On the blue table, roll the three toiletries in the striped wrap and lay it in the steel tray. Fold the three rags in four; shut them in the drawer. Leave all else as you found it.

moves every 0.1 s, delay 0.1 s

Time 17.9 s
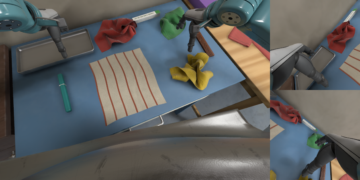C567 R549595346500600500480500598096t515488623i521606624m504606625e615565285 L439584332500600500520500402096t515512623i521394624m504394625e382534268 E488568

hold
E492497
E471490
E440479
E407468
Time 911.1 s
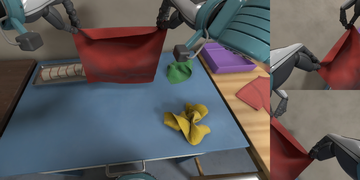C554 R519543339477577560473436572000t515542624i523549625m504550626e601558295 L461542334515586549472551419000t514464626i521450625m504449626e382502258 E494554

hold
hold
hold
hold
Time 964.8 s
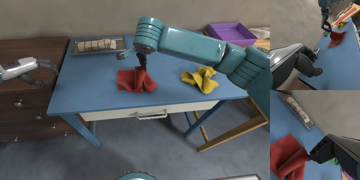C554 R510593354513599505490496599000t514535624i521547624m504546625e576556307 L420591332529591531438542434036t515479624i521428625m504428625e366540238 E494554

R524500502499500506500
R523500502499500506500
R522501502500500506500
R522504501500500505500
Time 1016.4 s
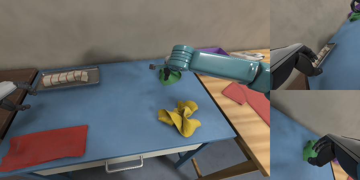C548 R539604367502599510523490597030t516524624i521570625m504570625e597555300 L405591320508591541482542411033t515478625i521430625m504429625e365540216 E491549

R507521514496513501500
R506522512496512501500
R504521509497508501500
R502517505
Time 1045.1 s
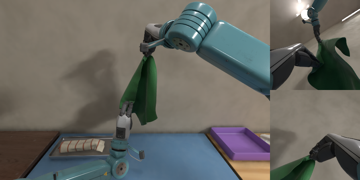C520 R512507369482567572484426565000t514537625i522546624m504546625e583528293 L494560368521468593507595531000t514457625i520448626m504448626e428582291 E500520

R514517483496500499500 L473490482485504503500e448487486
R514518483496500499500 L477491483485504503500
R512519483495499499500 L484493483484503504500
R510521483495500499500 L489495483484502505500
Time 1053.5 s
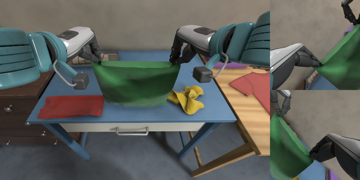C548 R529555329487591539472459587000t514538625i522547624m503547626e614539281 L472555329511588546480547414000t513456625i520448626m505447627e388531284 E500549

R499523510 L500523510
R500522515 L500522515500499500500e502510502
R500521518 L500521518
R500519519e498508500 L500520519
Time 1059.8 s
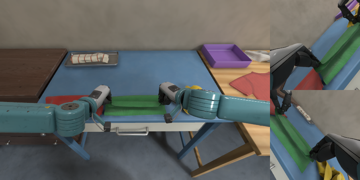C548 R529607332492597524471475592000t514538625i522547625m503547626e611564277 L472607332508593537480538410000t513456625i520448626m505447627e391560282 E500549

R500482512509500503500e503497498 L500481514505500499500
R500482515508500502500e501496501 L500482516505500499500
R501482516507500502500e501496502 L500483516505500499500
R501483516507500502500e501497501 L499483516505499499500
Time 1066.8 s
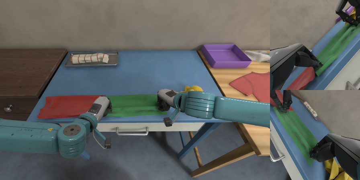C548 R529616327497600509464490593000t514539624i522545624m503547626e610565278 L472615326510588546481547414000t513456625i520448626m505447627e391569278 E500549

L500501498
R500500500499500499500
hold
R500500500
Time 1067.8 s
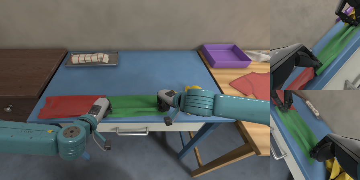C548 R529616326498600506463493593000t514540624i522546624m504550626e609565278 L472615325509588546481547414000t514457625i521449626m504446626e390569277 E500549

R501502497t501487501i499521499m500515499 L499500497t502516498i500486498m500490499
R502502497i498516497m500507499 L498499497t500510499i500492499m500495500
R501501497i499510498 L498499496
R501500497i500503500 L499499496
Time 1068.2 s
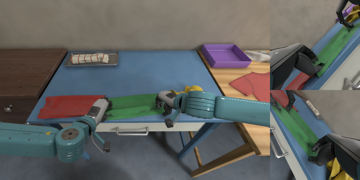C548 R530617325498600506463493593028t515526624i521569624m504568625e610565277 L471616323509588546481547414021t516471624i521434625m504435625e390569276 E500549

R501501497i500499501 L499499497i500501500
R502501497i500497502 L499499497
R502501497i500497501 L499500497
Ri501497501 L499500498t500501501
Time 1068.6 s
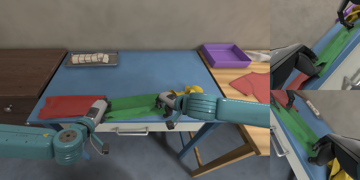C548 R530617324498600506463493593030t515525625i521571625m504569625e611565277 L471615322509588546481547414023t515473624i521435625m504434625e389569276 E500549

hold
R500500499i500498500
Lt499500500
Ri500499500m500499501
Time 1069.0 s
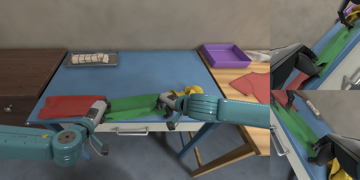C548 R530617323498600506463493593029t515525625i521569626m504569625e611565276 L470615321510588546481547414023t515473625i521435625m504434625e389569275 E500549

hold
Lt500499500
Ri500501500
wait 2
R500498500t500497500i500504500m500505500 L499499499
R500496500m500506499 L497497499
R501492500t500497500 L495495498
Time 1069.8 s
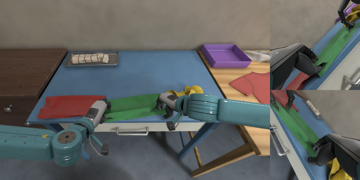C548 R530617323498600506463493593030t515524625i521569626m504569626e611565276 L470615321509588546481547414022t515472625i521435625m504434625e389569275 E500549

R501488500m500501500 L493493497
R501484500e502490503 L490491497e490489495
R500483501m500499500e502489503 L487489498
R499483502503501501500e501492502 L486486502500503500500
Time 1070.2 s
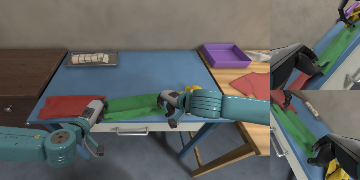C548 R531612323498600506463493593036t515522625i521572626m504573626e612562277 L467612320509588546481547414022t515472625i521435625m504434625e385567273 E500549

R497484504506502502500 L484484507500506500500
R495485507510502503500 L482481513499509500500
R494486510513503504500 L481479518498512501500
R493487511514504505500 L480478521498514501500
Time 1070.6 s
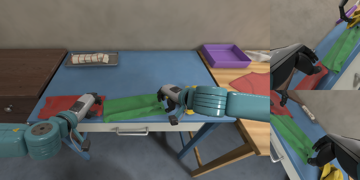C548 R530605325495599515466485593036t515521625i521572626m504572625e612561277 L461606323513589545474546415022t515472625i521435625m504434625e377557267 E500549

R492487511515504506500 L480478522498514500500
R492487512515504505500 L480478522498514500500
R493488511515504505500 L482478521498514500500
R495490509512503504500 L485482517499511500500
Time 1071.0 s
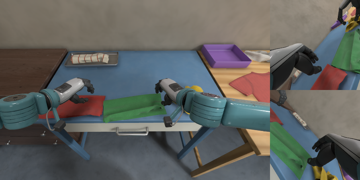C548 R526599331490593536473463589036t515521625i521572626m504572625e611565277 L452597332520590538457543421022t515472625i521435625m504434625e371546259 E500549

R496493506509502503500 L490486513499508500500
R498497503 L495493507
R499499501
L500501499500500500500
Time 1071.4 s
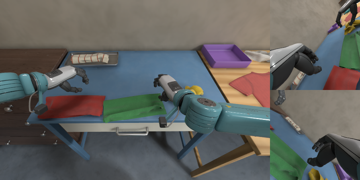C548 R525596334487587548478450584036t515521625i521572626m504572625e609568277 L448590338524591535448542426022t515472625i521435625m504434625e370539258 E500549

L500500499
R500501500500501500500t500503500i500496500m500497500
R500504500497501499500i500497500m500499500
R500507499494501499500t500508499i500494499m500498500e497496506
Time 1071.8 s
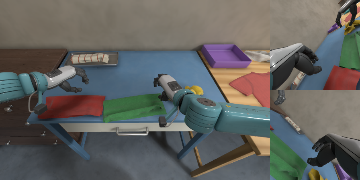C548 R524596334487587548478450584034t515522625i521571626m504572625e609569277 L448590338525591535448542426022t515472625i521435625m504434625e369539258 E500549

R499511498490501498500t500501500i500498500
R499514497486502497500t500505499i500496499m500497500
R499515497485503496500t500498500i500501500m500498500
R499516497485502496500i500502500
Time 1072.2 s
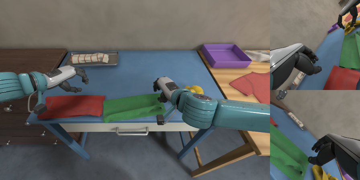C548 R524600333491593536479463590026t515527624i521566625m504569625e607567280 L448590337524591534448542426022t515472625i521435625m504434625e369539257 E500549

R499517497486502496500
R499516498487502497500
R500516499490502498500
R500515499493502498500
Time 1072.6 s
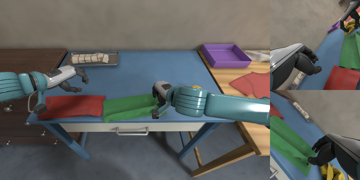C548 R524607331497599516480484597028t515525624i521568625m504568625e603567283 L448590337524591535448542426022t515472625i521435625m504434625e369539257 E500549

R500515499494502499500
R500515499495502499500e496501502
R500512500496501499500
R500509500497501499500
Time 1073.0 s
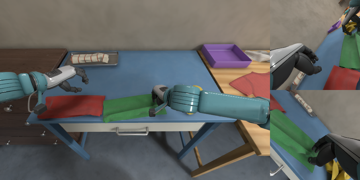C548 R524614330499600507483493598028t515525624i521568625m504568625e601568284 L448590337524591535448542426022t515472625i521435625m504434625e369539257 E500549

hold
hold
hold
Rt500504500i500496500m500495500
hold
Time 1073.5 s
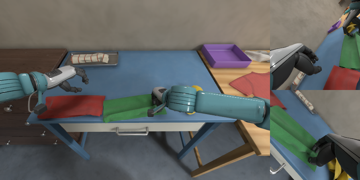C548 R524616330500600504484496599028t515525624i521568625m504568625e600569284 L448590337524591535448542426022t515472625i521435625m504434625e369539257 E500549

Rt500504500i500495500m500495500
Rt500504500i500495500m500495500
Ri500495500m500495500
Rt500503500i500495500m500495500
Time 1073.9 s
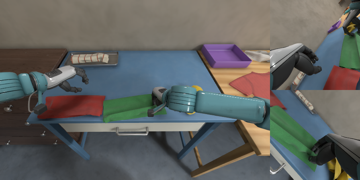C548 R524616330500600504484496599017t515530624i521563625m504562625e600569284 L448590337524591535448542426022t515472625i521435625m504434625e369539257 E500549

Rt500504500i500495500m500495500
Ri500495500m500495500
Rt500504500i500495500m500495500
Rt500504500i500494500m500495500
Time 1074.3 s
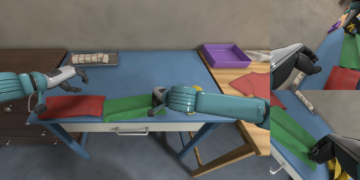C548 R524616330500600504484496599007t516534624i521557626m504556625e600569284 L448590337524591535448542426022t515472625i521435625m504434625e369539257 E500549

Rt499504500i500494500m500495500
Rt499504500i500494499m500494500
Rt500506500i500494498
Rt500506500
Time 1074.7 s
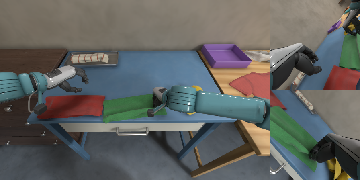C548 R524616330500600504484496599000t515536625i522551626m504551626e600569284 L448590337524591535448542426022t515472625i521435625m504434625e369539257 E500549

Rt501509498i499494498m500496498
Rt501514495i498490496m501494496
Rt502518493i498488495m501492496
hold
hold
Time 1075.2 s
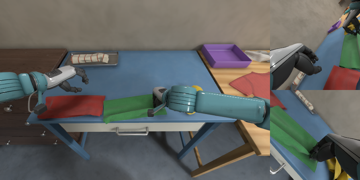C548 R524616330500600504484496599000t515536625i522548625m504549626e600569284 L448590337524591535448542426022t515472625i521435625m504434625e369539257 E500549

Rt502518494
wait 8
R501499500501497501500
R501496499501493501500
R502493498502489501500
R502492498503487501500
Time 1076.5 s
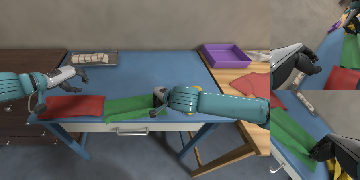C548 R525616330499600505479495598000t514536625i523548625m504548626e601568283 L448590337524591534448542426022t515472625i521435625m504434625e369539257 E500549

R502491498503486501500
R502491498503485502500
R502491498503485502500
R502492498503486502500
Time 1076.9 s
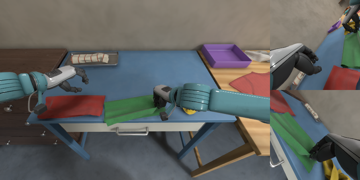C548 R525612329496600509460490591000t514536625i523548625m504548626e607565280 L448590337525591535448542426022t515472625i521435625m504434625e369539257 E500549

R501493499502488501500
R501495499502491501500
R501497500
hold
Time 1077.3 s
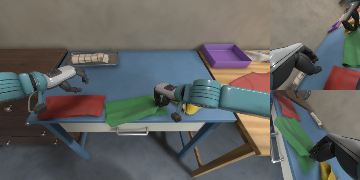C548 R526609329492599512445486582000t514536625i523548625m504548626e612561278 L448590337525591535448542426022t515472625i521435625m504434625e369539257 E500549

hold
hold
hold
R500501499499503500500
R499502498499506499500
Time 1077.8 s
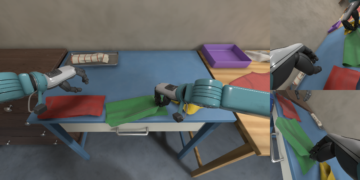C548 R526609329492599512444486582000t514536625i523548625m504548626e612561277 L448590337524591535448542426022t515472625i521435625m504434625e369539257 E500549

R498503496498510499500
R497503496498514499500e490506507
R497503496499516499500
R497503496499516499500
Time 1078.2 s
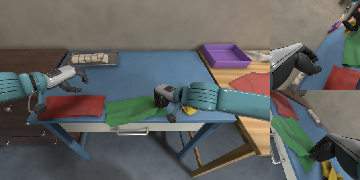C548 R525610328494599510456488589000t514536625i523548625m504548626e609563279 L448590337524591535448542426022t515472625i521435625m504434625e369539257 E500549

R497504495498516499500
R497504496498515499500
R498505497498512499500
R499507497498508499500
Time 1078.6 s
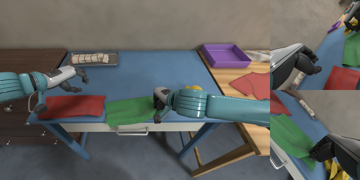C548 R524611326498600509478491597000t514536625i523548625m504548626e603568282 L448590337524591534448542426022t515472625i521435625m504434625e369539257 E500549

R500508497498506499500
R500508498498505500500
R500507499498503500500
R501505499499502500500
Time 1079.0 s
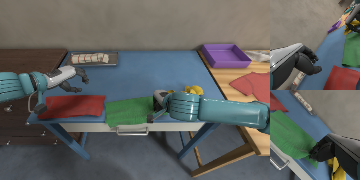C548 R524614325499600506488494599000t514536625i523548625m504548626e600571283 L448590337524591535448542426022t515472625i521435625m504434625e369539257 E500549

R501503500
R500501500
hold
hold
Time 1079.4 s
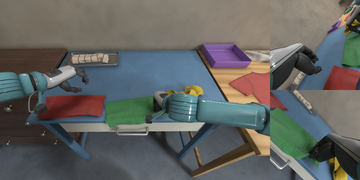C548 R524616324499600505490495599000t514536625i523548625m504548626e600571283 L448590337524591535448542426022t515472625i521435625m504434625e369539257 E500549

Rt502515495i498492497m500496497
R500499500t501505498i499503500m500505499
R500497500t501494499i500515502m500512499
R500495500t501490499i500518501m500516499
R500491500t501489500i499518500m500514500
R500487500t500494500i499509499e500491505
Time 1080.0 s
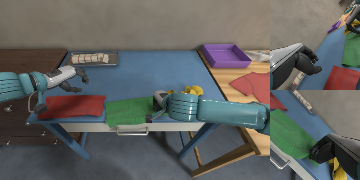C548 R524615324499600505490495599012t515532624i522559627m504559625e600571283 L448590337524591535448542426022t515472625i521435625m504434625e369539257 E500549

R500484501i499503499m500503500
R501483502
R503482503505500501500
R506482506512499501500
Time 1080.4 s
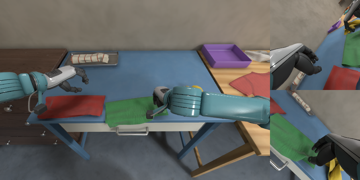C548 R524608325499600505490495599026t515526624i521568625m504567625e600567285 L448590337524591534448542426022t515472625i521435625m504434625e369539257 E500549

R508483509516498502500
R509484511517498502500
R509483511517498502500
R509483511517498503500
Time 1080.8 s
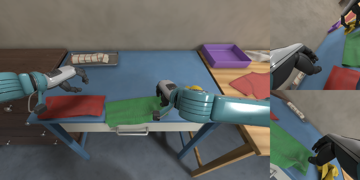C548 R527601329497597526488474596026t515526624i521568625m504567625e605566282 L448590337525591535448542426022t515472625i521435625m504434625e369539257 E500549

R509483511517498503500
R508484510517498502500e513497489
R507487509514499502500
R505491506510499502500
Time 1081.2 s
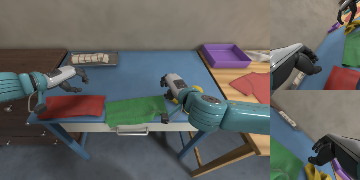C548 R531593334492587548486451586026t515526624i521568625m504567625e610566277 L448590337525591535448542426022t515472625i521435625m504434625e369539257 E500549

R503496503
hold
hold
L504504493502499498500t500503500i500497500m500498500
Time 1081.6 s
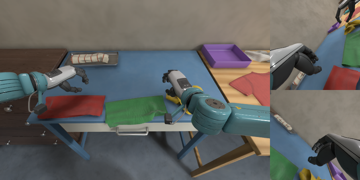C548 R532591336491582556486443581026t515526624i521568625m504567625e612566275 L448590337524591535448542426022t515472625i521435625m504434625e369539257 E500549

R500500500 L508507485505498497500t500506500i500494500m500494500
L512511476508497496500m500495500
L515513470510496495500
L517514467511495493500
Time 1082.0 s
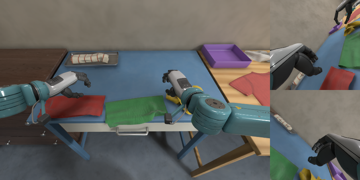C548 R532591336491582556487443581026t515526624i521568625m504567625e612566275 L451593332527587541451549428031t515476625i521430625m504430625e368545254 E500549

L518514467511495493500e502522494
L519516468512495493500e505524500
L519518470513495493500
L519521472514494493500
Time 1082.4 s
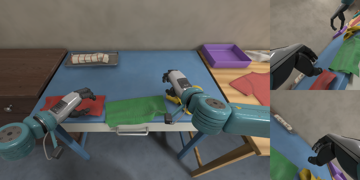C548 R532590336491582556487443581026t515526624i521568625m504567625e612565275 L458599319531577556462564433033t515477625i521429625m504429625e369555251 E500549

L519524474514494493500
L518526476515494494500
L518526477515494494500
R500499500501500500500 L516525479514495494500
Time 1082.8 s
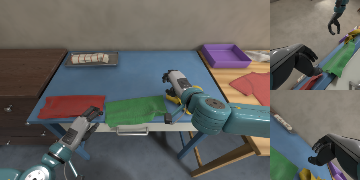C548 R532591336491582556487443581026t515526624i521568625m504567625e612566275 L466608308532560573475580445033t515477625i521429625m504429625e376573252 E500549

L514524483513496495500
L509520488510498496500e520524500
L505514493506499498500
L502507498
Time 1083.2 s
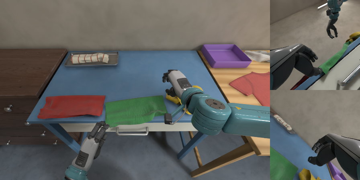C548 R532590336491582556487443581026t515526624i521568625m504567625e612566275 L472617301532543585485590460033t515477625i521429625m504429625e387588251 E500549

R500500500
L500501500500500500500
hold
hold
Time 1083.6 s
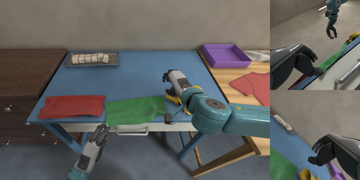C548 R532590336491582557487443581026t515526624i521568625m504567625e612566275 L472619300532540586486592462033t515477625i521429625m504429625e388589251 E500549

hold
L500501501501500500500t500505500i500495500m500495500
L501503502504499499500t500506500i500494500m500494500
L502505503506498498500
L502506503507497498500
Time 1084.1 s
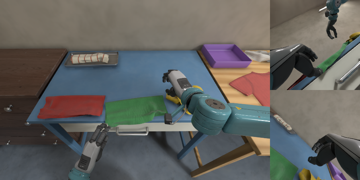C548 R532590336491582556487443581026t515526624i521568625m504567625e613566275 L472620301532538587487593465041t515481625i521425625m504425625e389590251 E500549

L501505503507497498500
L502505503507497498500
L502506503507498497500
L502505503506498498500
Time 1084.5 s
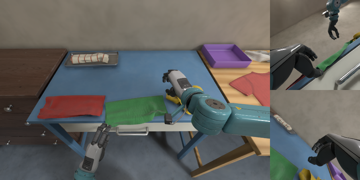C548 R532590336491582556487443581026t515526624i521568625m504567625e612566275 L473622302529528592491596474045t515483624i521423625m504423625e395595251 E500549

L501504504505498499500
L502504504504498499500
L501504505504498498500
L502502505
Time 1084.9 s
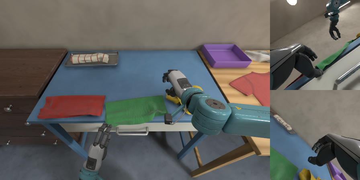C548 R532590336491582556487443581026t515526624i521568625m504567625e612566275 L474623304527519594494598482045t515483624i521423625m504423625e399598251 E500549

L501501506
L501500506
L501500506
L501500506
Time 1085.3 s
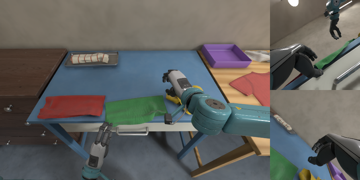C548 R532590336491582556487443581026t515526624i521568625m504567625e612566275 L474624306526517595496599484045t515483624i521423625m504423625e401599252 E500549

L501501506
L501501506
L501501506
L501500505
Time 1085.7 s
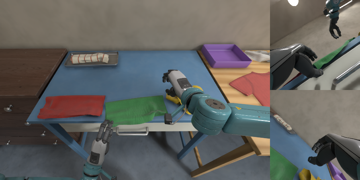C548 R532590336491582556487443581026t515526624i521568625m504567625e612566275 L475624309526517595496599484045t515483624i521423625m504423625e402599253 E500549

L501500505
L501500506
L501500505
hold
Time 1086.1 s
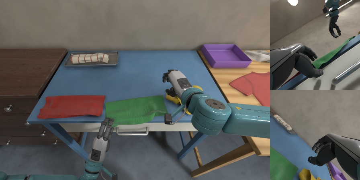C548 R532590336491582556487443581026t515526624i521568625m504567625e612566275 L475624311526517595495599483045t515483624i521423625m504423625e403599254 E500549

hold
hold
L500500501t500493500i500504500m500505500
L500499502
L500498501t500494500i500504500m500505500
